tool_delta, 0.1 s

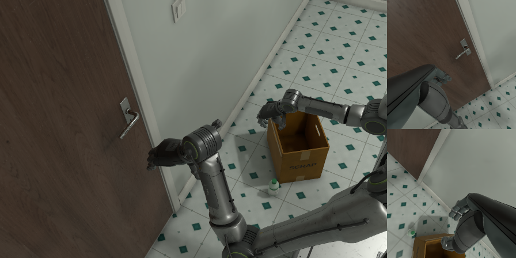R 212 1481 1115, 24 97 9, -88 17 45, 55, tips 18 19 148, 25 92 149, 5 92 149, -15 93 145, -33 95 130. L -151 1012 629, 0 100 0, 87 0 -50, 114, tips 18 13 147, 25 -124 148, 5 -124 149, -15 -125 145, -33 -123 122. Camera 2151, -8 79 60, 99 10 0

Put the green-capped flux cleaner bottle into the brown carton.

R507497532501498500500t500500500i500500500m500500500r500500500l500500500 L500500500
